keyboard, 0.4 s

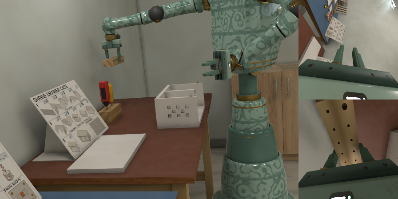R -236 189 2152, 1 100 1, 98 0 -22, 60. L 189 185 1299, -75 1 -66, -1 -100 -1, 26. Base. Camera 1297, -2 21 98, 99 11 0

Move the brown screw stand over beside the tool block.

R> f27 x10 L> f26
